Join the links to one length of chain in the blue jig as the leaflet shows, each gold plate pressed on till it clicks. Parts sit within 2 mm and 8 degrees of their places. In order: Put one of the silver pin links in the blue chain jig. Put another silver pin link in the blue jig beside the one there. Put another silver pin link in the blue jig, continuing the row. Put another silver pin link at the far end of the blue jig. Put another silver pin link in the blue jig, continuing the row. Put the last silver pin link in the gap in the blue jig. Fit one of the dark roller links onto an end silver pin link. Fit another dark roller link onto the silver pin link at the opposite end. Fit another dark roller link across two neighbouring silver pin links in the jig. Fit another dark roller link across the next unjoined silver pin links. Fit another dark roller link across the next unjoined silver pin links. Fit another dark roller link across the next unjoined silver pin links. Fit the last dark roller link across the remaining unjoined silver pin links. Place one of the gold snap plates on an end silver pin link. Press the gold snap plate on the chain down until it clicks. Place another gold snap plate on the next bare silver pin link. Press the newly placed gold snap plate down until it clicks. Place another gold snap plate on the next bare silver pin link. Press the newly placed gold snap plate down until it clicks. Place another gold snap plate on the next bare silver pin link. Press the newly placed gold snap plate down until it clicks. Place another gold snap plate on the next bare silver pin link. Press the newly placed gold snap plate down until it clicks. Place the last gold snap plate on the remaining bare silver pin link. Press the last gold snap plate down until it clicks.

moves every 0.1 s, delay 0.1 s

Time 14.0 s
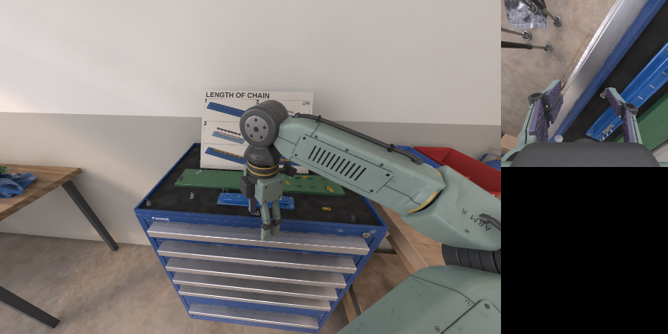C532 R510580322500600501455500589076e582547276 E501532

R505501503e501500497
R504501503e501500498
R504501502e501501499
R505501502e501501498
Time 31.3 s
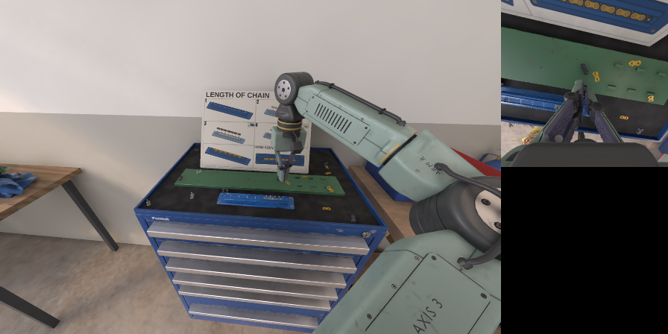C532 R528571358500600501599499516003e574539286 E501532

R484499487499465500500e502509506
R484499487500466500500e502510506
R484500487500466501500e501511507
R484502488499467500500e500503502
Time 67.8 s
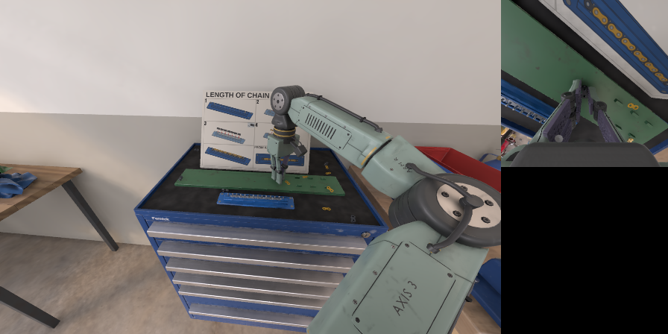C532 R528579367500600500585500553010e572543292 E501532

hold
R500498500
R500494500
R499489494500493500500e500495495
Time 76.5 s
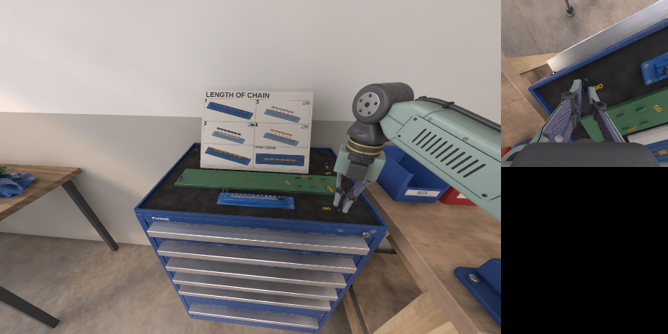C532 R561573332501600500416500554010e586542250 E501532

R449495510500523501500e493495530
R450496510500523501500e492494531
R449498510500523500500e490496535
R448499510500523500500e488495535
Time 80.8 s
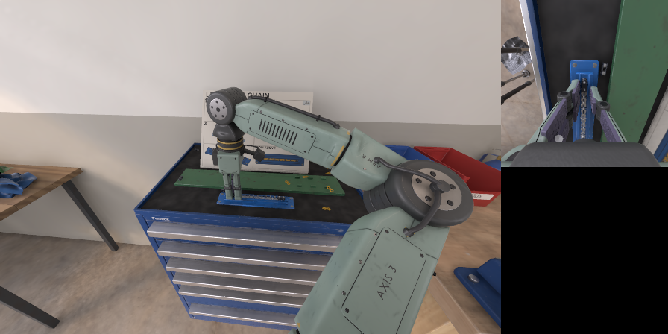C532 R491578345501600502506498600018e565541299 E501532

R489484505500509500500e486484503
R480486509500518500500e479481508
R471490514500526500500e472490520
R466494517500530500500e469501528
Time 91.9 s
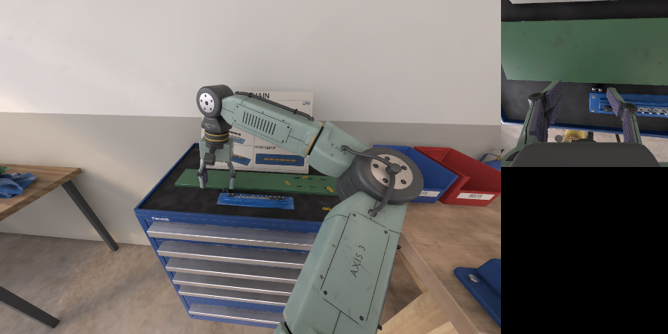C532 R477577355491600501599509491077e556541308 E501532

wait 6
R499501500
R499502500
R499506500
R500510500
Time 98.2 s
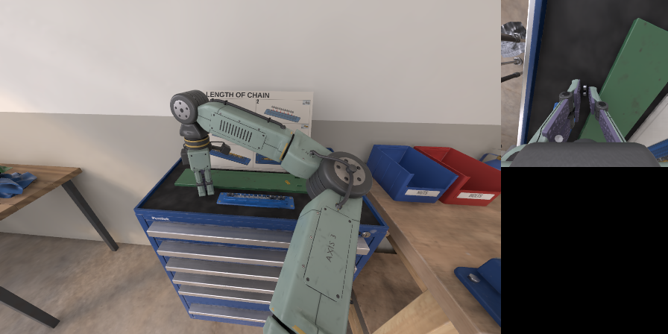C532 R468580352500600500475500597015e547548318 E501532

hold
R500500500500500500486
hold
hold
hold
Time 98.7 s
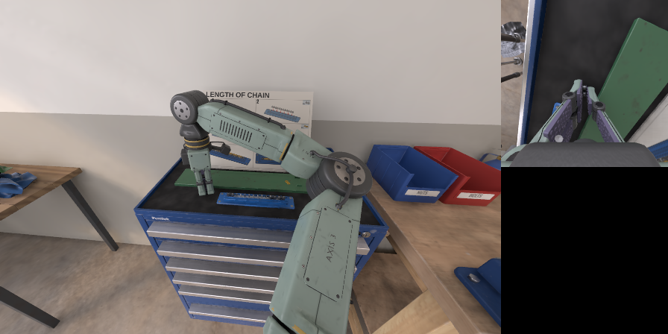C532 R468580352500600500475500597007e547548318 E501532

hold
hold
hold
hold
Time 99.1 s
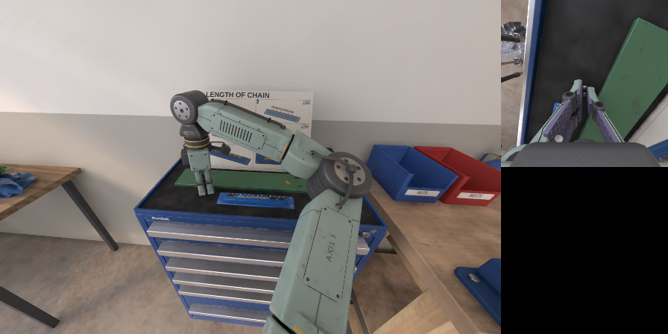C532 R468581352500600500475500597007e547548318 E501532

R500498500
R500494500
R502491501507503501500
R505491504518507504500e520491483
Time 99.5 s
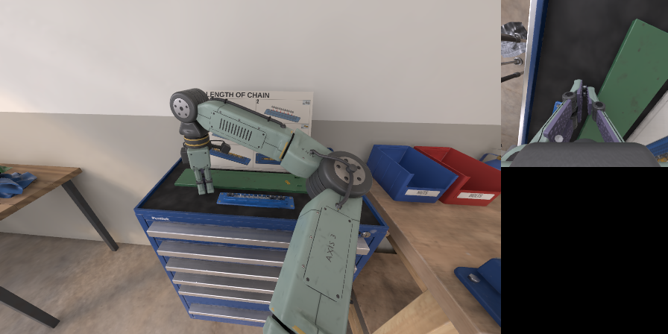C532 R468579352500600501476499597007e546548318 E501532

R507493505526510505500e528490476
R508496505529511505500e528492475
R508498506529511503500
R509499506528511502500e516501486
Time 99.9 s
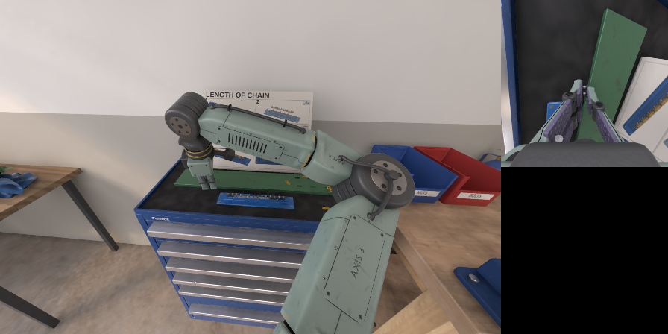C532 R471577355497592539491461592007e556544310 E501532

R508500505526510501500e510508495
R507500504524509500500e505503497
R505500503519507499500e501495496
R504501502513505499500e500493496
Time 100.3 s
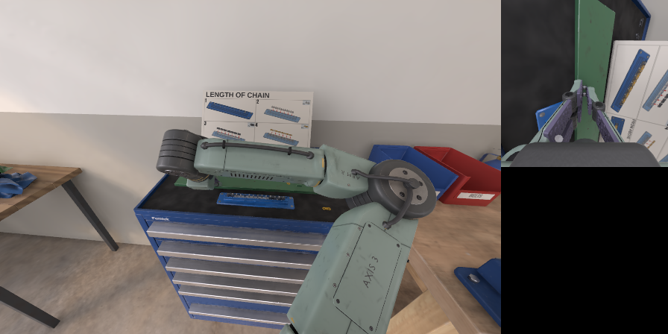C532 R474577357503571570504430571007e561545306 E501532

R503502501507503499500
R501502501
hold
R500500500500500500500
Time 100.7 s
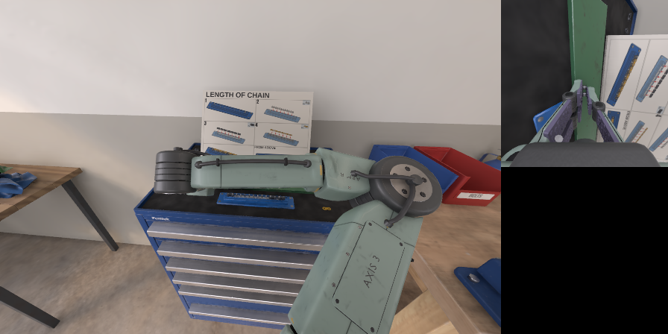C532 R475577357507564576505423564007e561543305 E501532

hold
hold
hold
R500504500
R500507500
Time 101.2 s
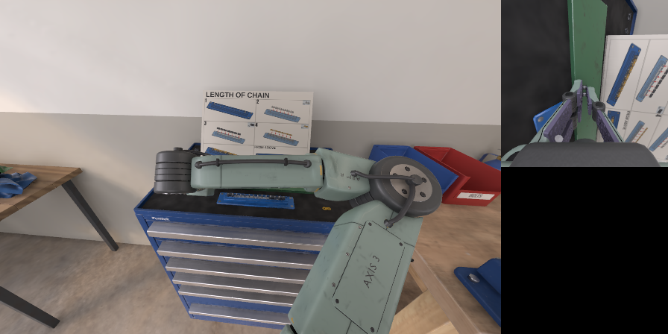C532 R475577357507564576505423564007e561543305 E501532

R500507500
R500504500
hold
hold
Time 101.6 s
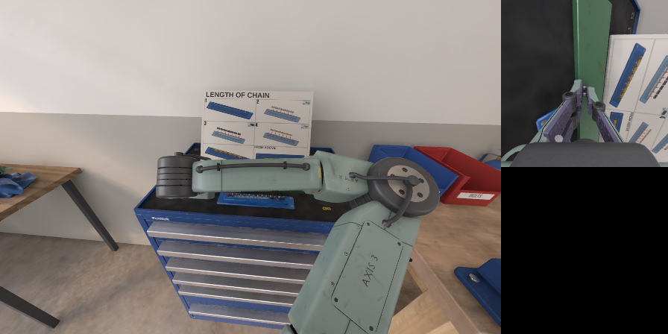C532 R475580357507564576505423564007e561544305 E501532

R500500500500500500511
hold
hold
hold
hold
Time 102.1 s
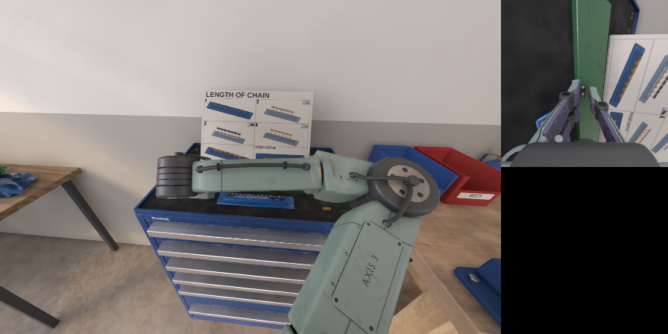C532 R475579357507564577505423564018e561544305 E501532

hold
hold
hold
R500499500
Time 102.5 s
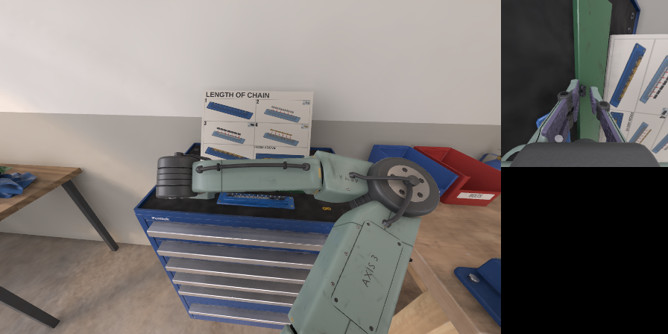C532 R475580357507564576505423564018e561544305 E501532

R500497499
R500493499497500500500
R500489499492500501500
R500490501484500502500
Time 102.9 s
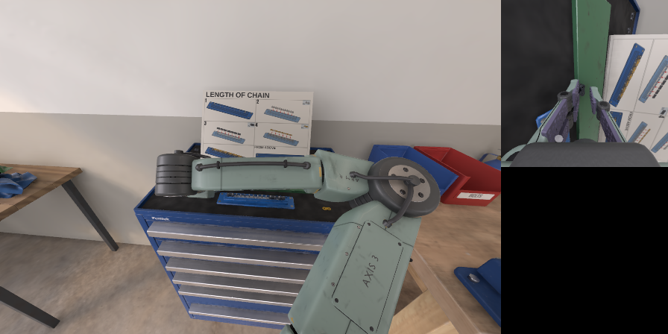C532 R475578357507566575505424565018e561543305 E501532

R500496504474500502500
R500500505468500503500
R500501505466500503500e483505517
R500500504468500503500
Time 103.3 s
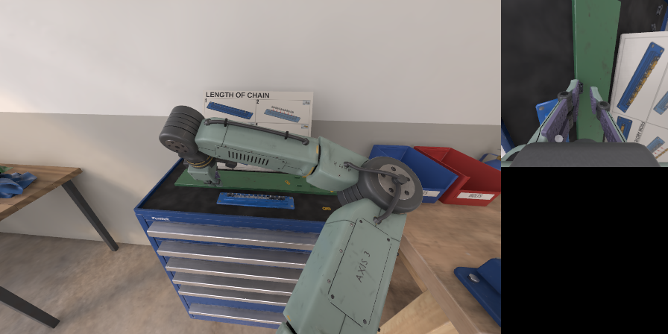C532 R475576358504588548507452587018e558546309 E501532

R500500504472500503500
R500500503479500502500e484503513
R501500502485500501500e488497507
R500499501491500500500e493493501
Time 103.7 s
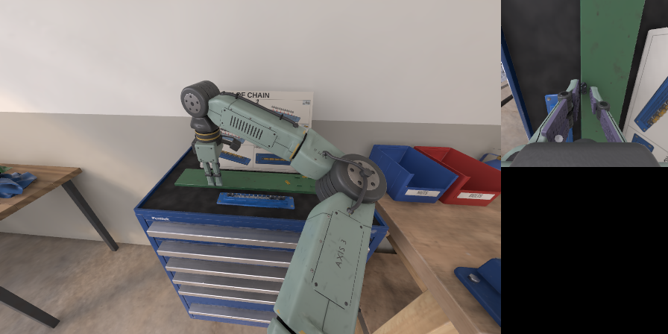C532 R475576359500600509508491599018e550548316 E501532

Re497491497
R500500500499501500500
hold
hold
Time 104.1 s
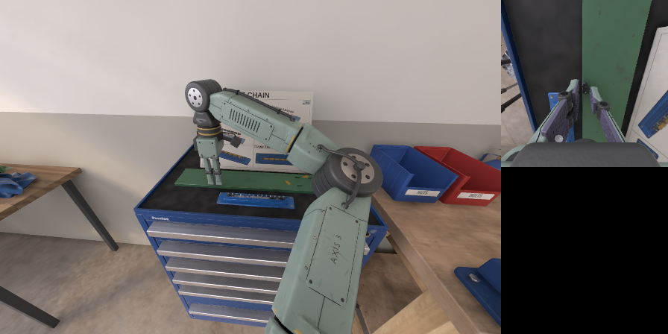C532 R475575360500600500509500600018e548545316 E501532

hold
hold
R500501500
hold
R500501500
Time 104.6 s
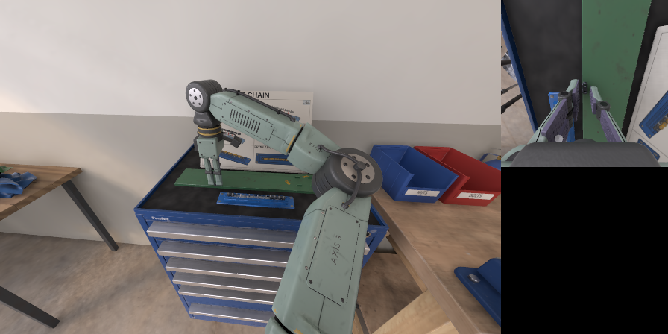C532 R475575360500600500509500600018e548545316 E501532

R500501500
hold
hold
hold
R500502501
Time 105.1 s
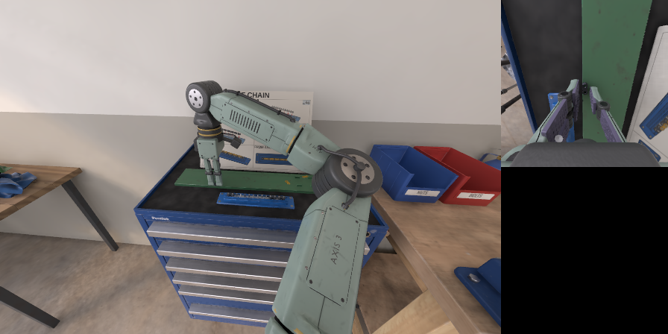C532 R475576360500600500509500600018e548545316 E501532

R500505501500499500500
R500506501
R500505500
R500504500
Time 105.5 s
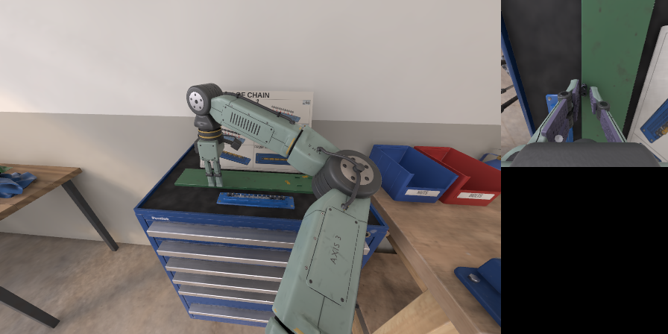C532 R475578360500600500508500600018e548546316 E501532

R500504500
Re501498499
hold
hold
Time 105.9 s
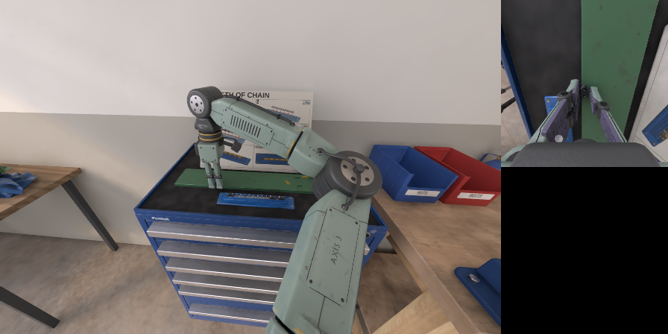C532 R475579360500600500508500600018e549547316 E501532

hold
R500500500500500500482
hold
hold
hold
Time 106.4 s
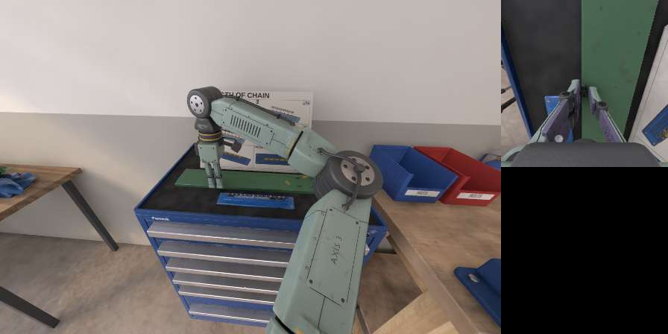C532 R475579360500600500508500600012e549546316 E501532

hold
hold
hold
hold
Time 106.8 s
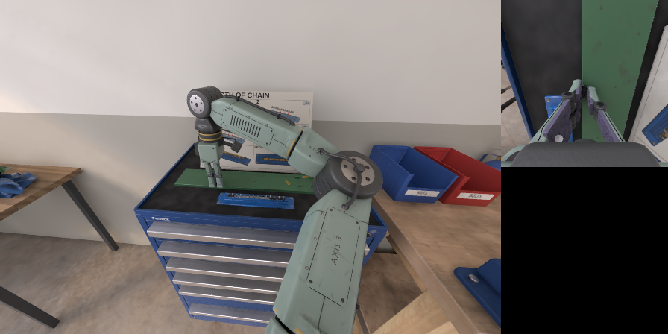C532 R475579360500600500508500600010e549546316 E501532

hold
R500496500
R503492499
R517487493
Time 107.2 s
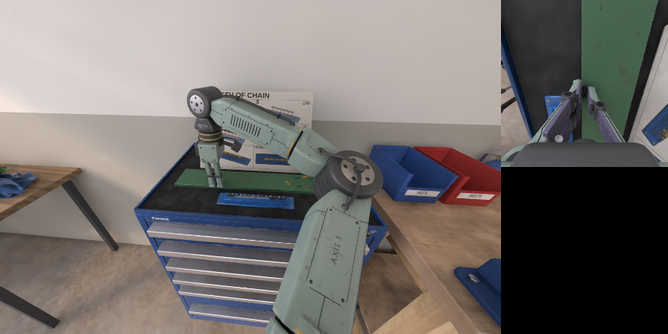C532 R475579360500600500508500600010e549546316 E501532

R532485486
R541488481e532499474
R545493480e535502471
R546497480e534497465
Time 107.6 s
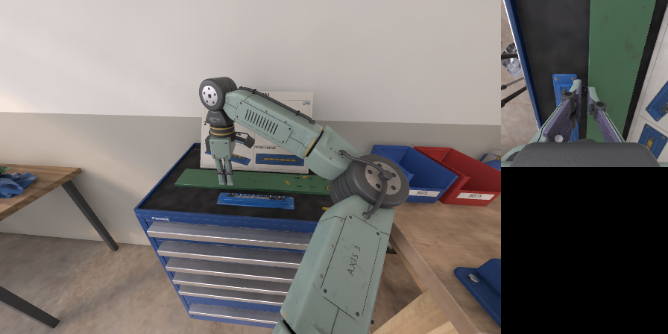C532 R487573355500600501508499600010e558545309 E501532

R545500481e531493461
R540502482e527499465
R533503485e522505473
R523503490e514503481
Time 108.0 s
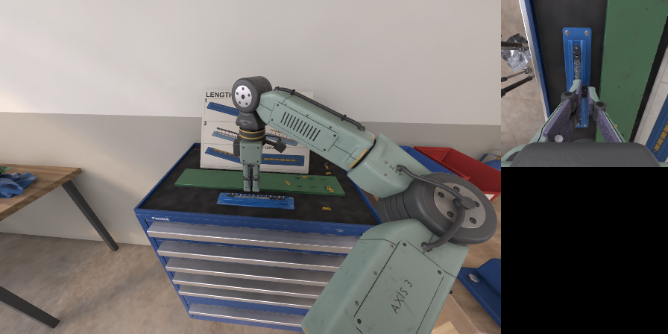C532 R506573347500600500508500600010e571545294 E501532

R515503494e508498485
R507503497e503493489
R502502499e501492492
Re500494495
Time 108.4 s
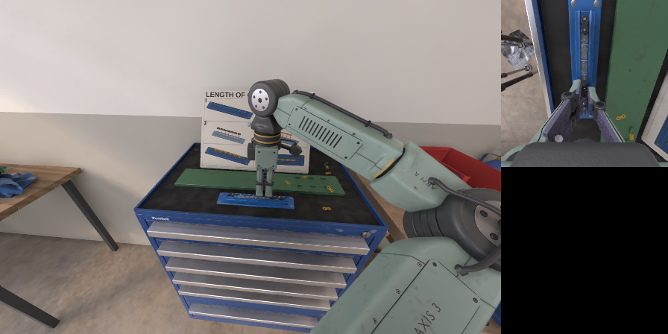C532 R513574344500600500508500600010e576544287 E501532

R500500500
hold
hold
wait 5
R500502500499503500500
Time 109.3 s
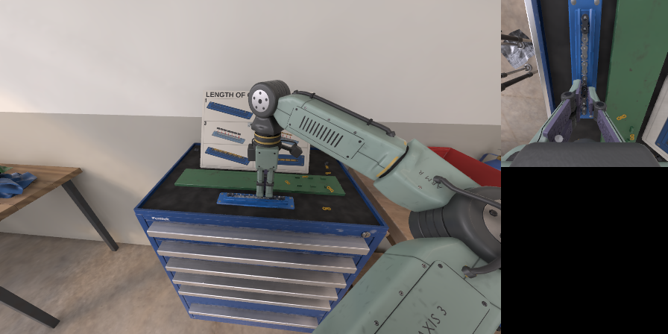C532 R513574344500600500508500600010e576543286 E501532

R500504500498505500500
R500506500
R500507500500501500500
R500507500
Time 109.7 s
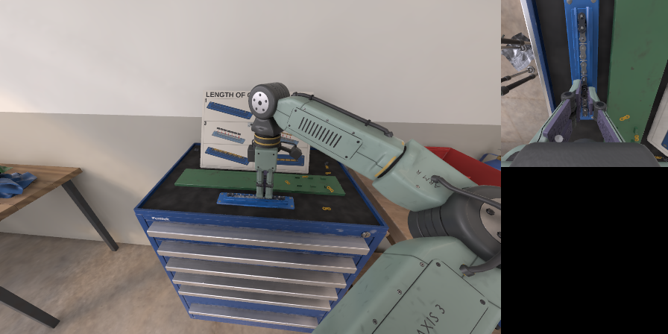C532 R513576344500600498513502599010e576543286 E501532

R500505500
hold
hold
hold
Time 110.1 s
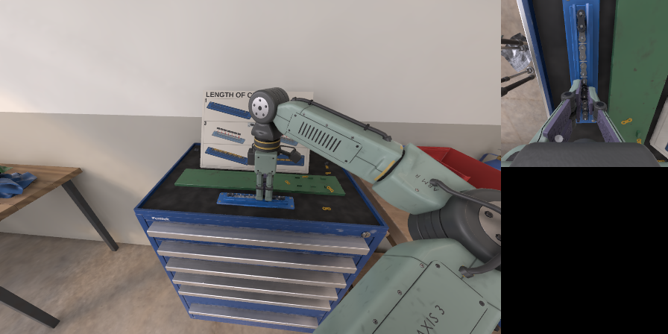C532 R513578344500600498513502599010e576544286 E501532

E502500
E518502
E547506
E581510
